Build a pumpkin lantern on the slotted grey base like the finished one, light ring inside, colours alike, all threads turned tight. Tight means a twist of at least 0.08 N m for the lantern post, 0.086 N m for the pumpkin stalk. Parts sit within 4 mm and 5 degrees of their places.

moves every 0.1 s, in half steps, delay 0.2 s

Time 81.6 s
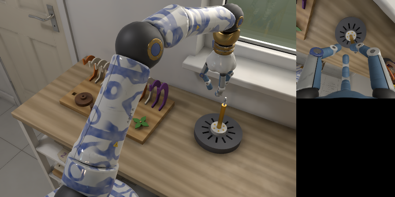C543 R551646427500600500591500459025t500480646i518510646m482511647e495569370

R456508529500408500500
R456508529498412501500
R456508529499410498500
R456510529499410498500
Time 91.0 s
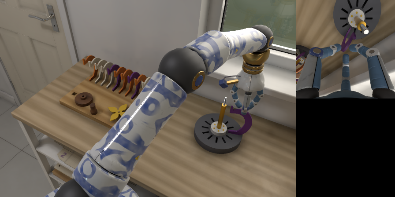C543 R576659418503600493530506595022t500479646i516510646m485510646e516582367

R418458547501458502500i501500500
R403486555502452501500
R402504557502452501500
R400516558501450502500
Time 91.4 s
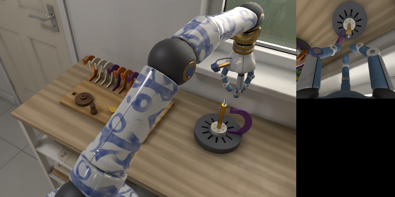C543 R567645423503600495515505599024t500479646i517510646m483510646e509575366

R397520561501448504500
R396520559501448504500
R395522561501446504500
R395522561501446504500
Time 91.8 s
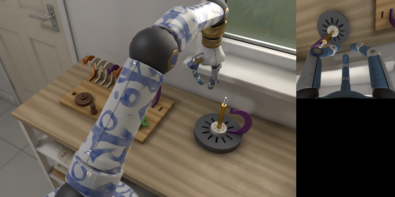C543 R544646437504600497474503597025t500479646i518510646m483510647e501571368

R395522561501446504500
R396520559501448504500
R400520558501450502500
R414518550501458502500
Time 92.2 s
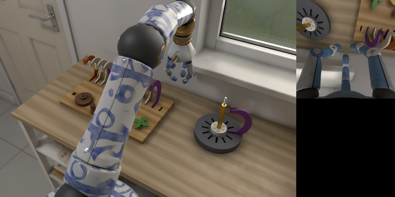C543 R522651449502600499440502580025t500479646i518510646m483510647e495572374

R436516539501468502500
R459520524501480502500
R477524513501488502500
R491518505
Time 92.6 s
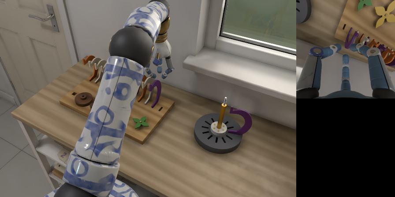C543 R504655459501600500418501557025t500479646i518510646m483510647e490577380

hold
hold
hold
hold
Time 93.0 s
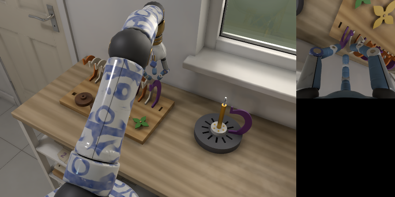C543 R501658461500600500415500553025t500479646i518510646m483510647e489579382

hold
hold
R502514499t500505500i496498500m504497500
R502530499500498500500
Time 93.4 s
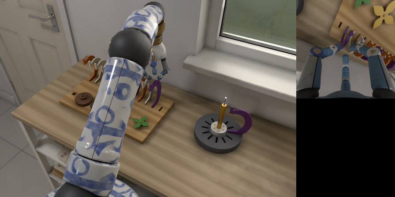C543 R501658461500600500415500553025t500479646i518510646m483510647e489579382

R502534499t500505500m504497500
R502528499t500505500i496498500m505497500
R501516498t500505500i496498500
Rt500505500i496498500m505498500
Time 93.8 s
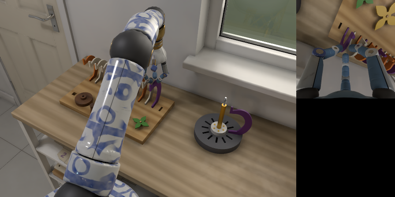C543 R501663461500600500415500552016t500484646i515508646m486508647e490580383

Rt500499500i496497500m501500500
R500496500t500499500i496497500
R500478500i495496499
R502458499500502500500t500503499i499499499m502498499
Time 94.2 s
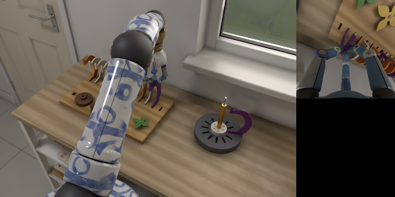C543 R501665461500600500415500552010t500488647i511507647m490507647e490581383

R509448489500514500500t500511495i491494494m512492493
R519452478500530500500t500518490i482489487m521487486
R536456465500550500500t500522486i477485481m524485481
R547462453500568500500i479485483m520486484
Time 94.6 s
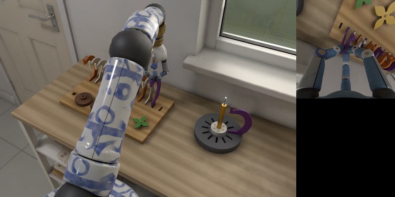C543 R502660460500600500416500553007t500486647i508505647m490507647e490578381

R555472445500580500500t500521487m517486485
R556482442500584500500t500520488i479486482m520486483
R558492442499588498500
R558498442499588498500
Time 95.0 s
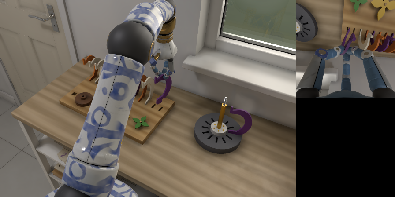C543 R511651451500600500449500586000t500489646i505505645m496505644e490570374

R558502442499586498500
R559502439498588501500
R558504442498588501500
R559504444498588499500
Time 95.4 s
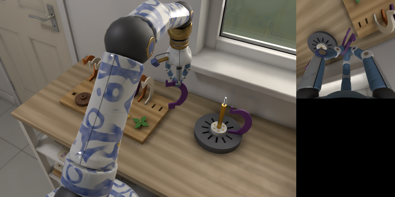C543 R523650439502600499509501600000t500489646i505505645m497505644e491565368

R558504442498588499500
R558502442498586501500
R558504440498586501500
R559504439496588501500
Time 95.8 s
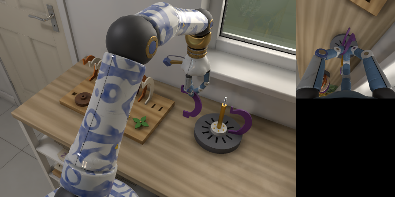C543 R535651427501600496567502574000t500489646i505505645m497505644e492563365

R558504442498588501500
R556504442498586501500
R550504448499574502500
R540506457499560502500
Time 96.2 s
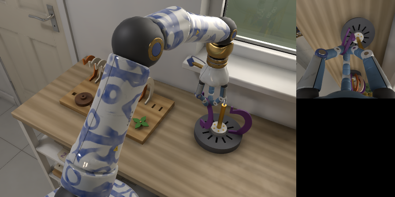C543 R547652415497600495598504520000t500489646i505505645m497505644e495563363

R525516472500540500500
R512526482499524498500
R502520491500510500500
hold
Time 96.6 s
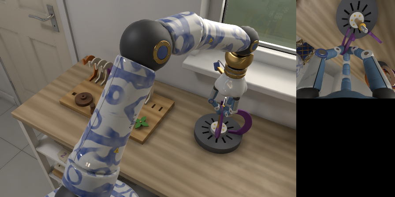C543 R556654406494600496597505476000t500489646i505505645m497505644e498564362

R499500498500500500500
hold
hold
hold
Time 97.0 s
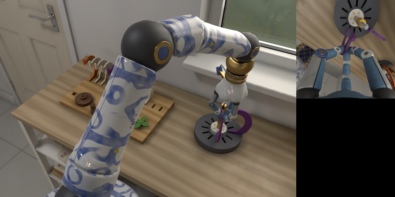C543 R556656405494600496596505471000t500489646i506505645m497505644e499564362

R501500502500502500500
R500504506500506500500
R500506508500510500500
R500508506500510500500
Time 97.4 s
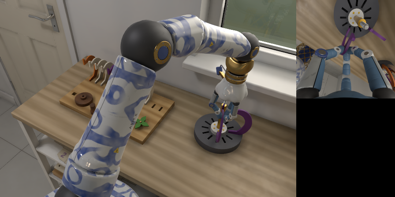C543 R556656405494600496596505471001t500489646i506505645m497505644e499564362

R499508504500508500500
R501510502
R501510502
R500510500
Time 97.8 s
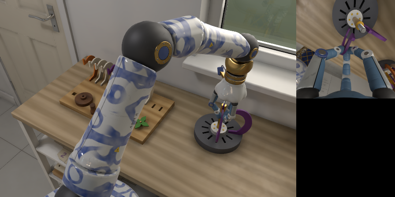C543 R556658406494600496593505465000t500489646i506504645m497505644e499565363

R500510500
R499510498502500499500
R499510496504500499500
R498508494
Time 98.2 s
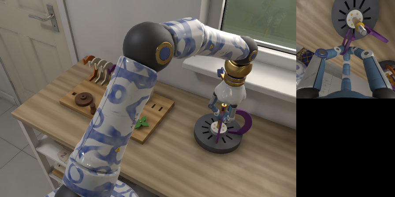C543 R556660407494600496593505464000t500489646i506505645m497505644e500566364

R501508496504500499500
R501508496e496500501
R501506496502500501500
Ri479486483
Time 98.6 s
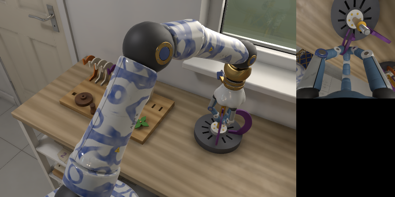C543 R556662406494600498593505464000t500489646i506505645m497505644e499566363

hold
hold
hold
R500500500t500510495i489492492m510492493
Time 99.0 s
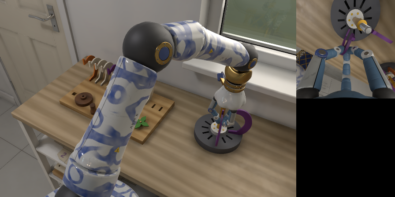C543 R556663405494600500593506464000t500489646i505505645m497505644e499566363

Rt500499500i501500500m499500500
hold
Rt500499500i502501500m498501500
Rt500499500i502501500m498501500
Rt500498500i502501500m498501500
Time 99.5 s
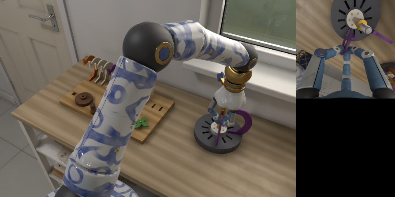C543 R556663405494600500593506464004t500486647i507506645m496506644e499566363

R500494500t500493499i507504500m491503501
R500488500t500493500i508504501m490503502
R500472500t500496500i507503501m491502502
R498460501500498500500
R488460510499486498500m497501500
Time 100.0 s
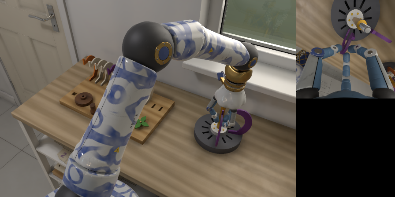C543 R556662405494600500593506464018t500480646i513509646m488509645e499565363

R479472521499472498500m498501500
R464488535500452500500i501500500
R453498547500436500500
R443500556499422498500
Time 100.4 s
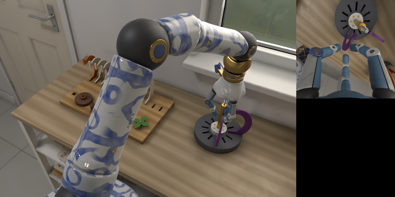C543 R554655407495600499596505474024t500479646i517510646m483510646e497563362

R437500562499414498500
R435500564501412498500
R434500567502410499500
R433500565500410500500
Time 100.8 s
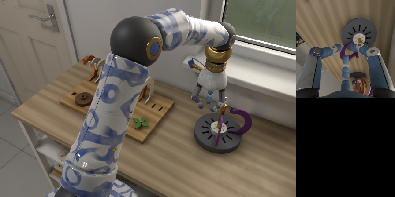C543 R543655418496600497596504526025t500479646i518510646m483511646e494563364

R433500565500410500500
R433502565502410499500
R435500562502412499500
R433500563502410499500
